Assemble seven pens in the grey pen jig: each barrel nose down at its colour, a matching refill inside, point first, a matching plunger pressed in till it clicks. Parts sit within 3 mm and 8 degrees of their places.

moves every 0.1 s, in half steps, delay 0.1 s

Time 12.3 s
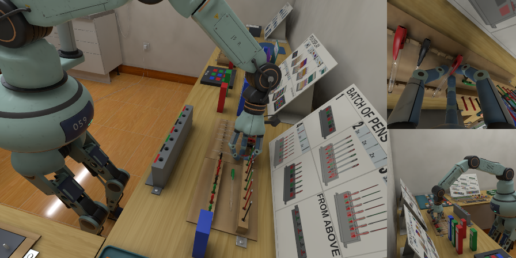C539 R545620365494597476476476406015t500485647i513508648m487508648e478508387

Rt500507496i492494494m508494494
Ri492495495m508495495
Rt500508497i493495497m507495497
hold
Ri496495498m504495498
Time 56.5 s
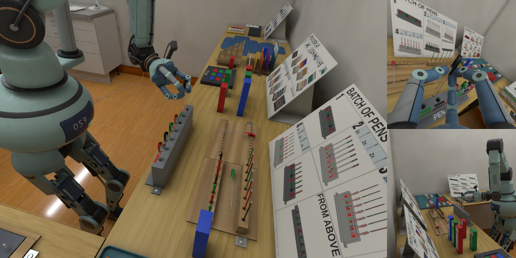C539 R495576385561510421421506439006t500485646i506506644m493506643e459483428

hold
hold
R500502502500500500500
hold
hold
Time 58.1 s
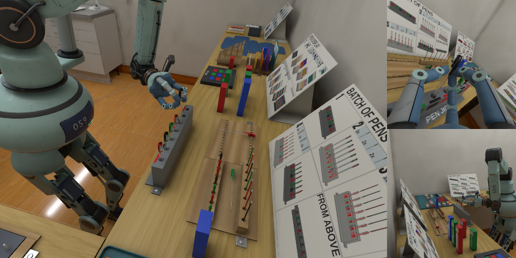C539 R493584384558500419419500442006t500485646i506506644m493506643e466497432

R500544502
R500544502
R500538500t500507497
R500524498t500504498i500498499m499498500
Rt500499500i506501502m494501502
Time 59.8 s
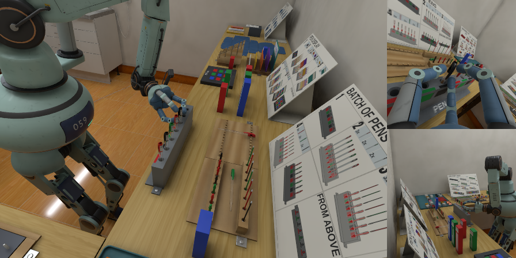C539 R491595386558500419419500442024t500480647i517510647m482510647e469509436

R495438524500500502500m501500500
R509434504509496514500
R523442482521492528500
R526460463530486540500
R526476455536482549500
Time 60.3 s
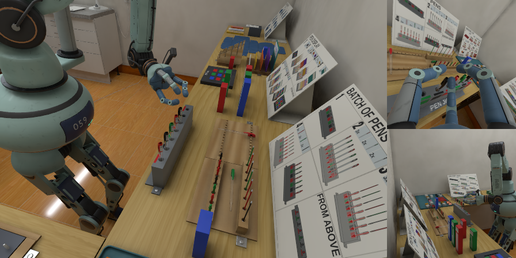C539 R494580388561518422422495438024t500480647i517510647m483510647e460486432

R527484450535474552500
R531486448530466550500
R532488445523460548500
R530490446519454545500
R531490448512446542500
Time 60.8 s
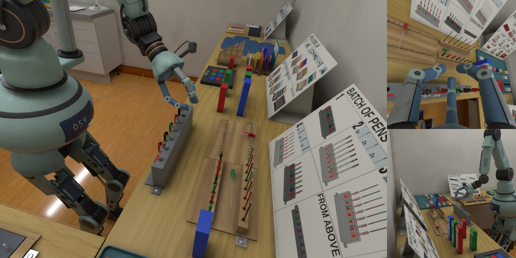C539 R502578374559564451449483416023t500480647i517510647m483510647e438457400

R529492450505442540500
R528494454500442537500
R527494459498442533500
R527494459495440532500
R526496461495440530500
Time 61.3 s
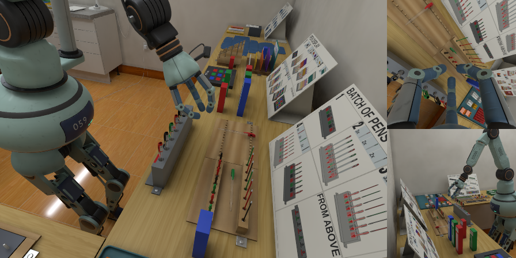C539 R510577362550585483508476403023t500480647i517510647m483510647e429452387

R527498465493440530500
R527498467492438528500
R523500468492440528500
R523500468490440529500
R526500469490440529500
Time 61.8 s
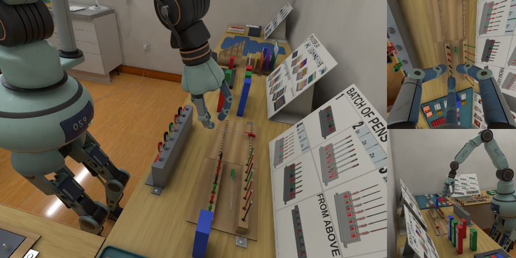C539 R516576353529596500566480427023t500480647i517510647m483510647e436457379

R526502471490442529500
R525508474491442531500
R521516477493446530500
R516532480494466520500
R513540485497488507500
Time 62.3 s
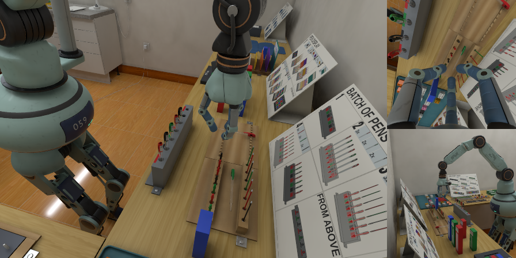C539 R522579345502600501596499472023t500480647i517510647m483510647e450469373

R506528492
R501510498500500500500
hold
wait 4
Rt500497501i502502501m497502501
Rt500482505i515509505m484509504
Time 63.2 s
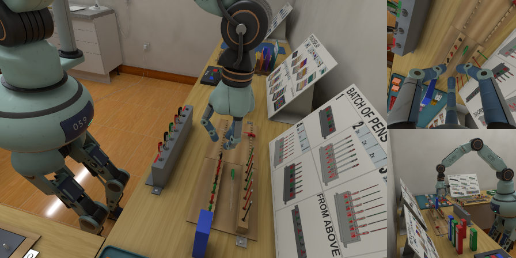C539 R523584344500600501597500475024t500480647i517510647m483510647e454474372

Rt500462506i535520506m465520505
Rt500450501i547527500m453527500
Rt500457496i541524495m459524495
Rt500472494
Rt500485496
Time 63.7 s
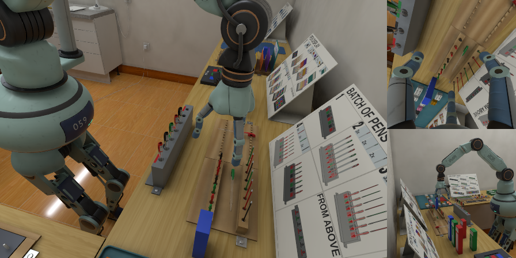C539 R523584344500600501597500475132t500426650i564537649m436537649e454474372

hold
hold
Rt500501500i501500500
R508502500t500514500i490494500m511494500
R524506497
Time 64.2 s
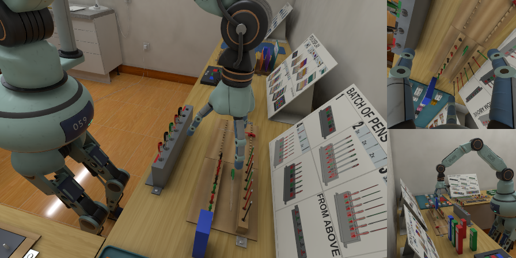C539 R523584344500600501597500475142t500417647i571541647m429541646e454474372

R531516493i490494500m510494500
R527530494t500507499i493495499
R518538496t500506500i497498500m504497500
R508542498t500505500i496498500
R502544500t500497501i496498501m506497501
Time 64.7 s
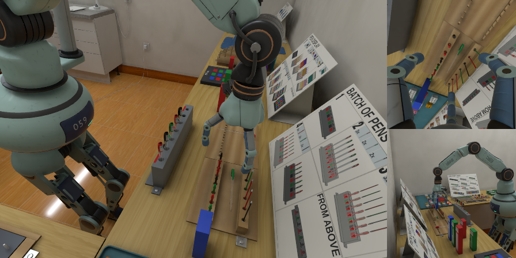C539 R529591343500600501597500475116t500435647i557533647m442533647e460481370

R500544500t500499500i498499500m502499500
R500544500t500499500i498499500m502499500
R500544500t500505500i494497500m506496500
R500544500t500502500i499499500m502499500
R500540500i502501500m498501500
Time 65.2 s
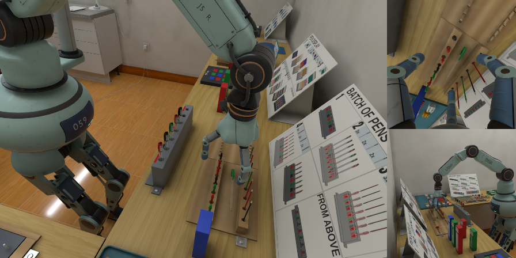C539 R529603342500600501597500475108t500435647i552530647m448530647e464487368

R500530500t500500499
hold
hold
R500500500
hold
hold
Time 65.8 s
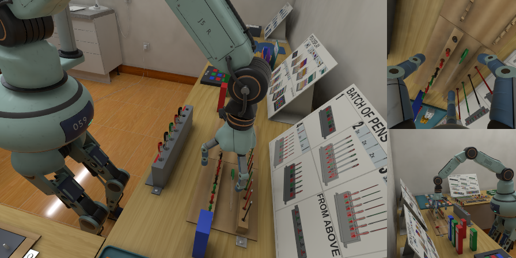C539 R529608342500600501597500475112t500436646i555532647m445532647e465491368

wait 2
R498514492500504500500
R494528485500508500500
R494536481498510500500
R494536481498508500500
R494530485500506500500
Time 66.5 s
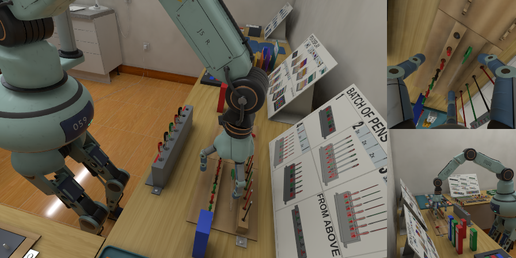C539 R528613340500600500595500470112t500436646i555532647m445532647e467494366

R498522490
R500518498
R500516502
R503510514500502500500
R506504527i500502499
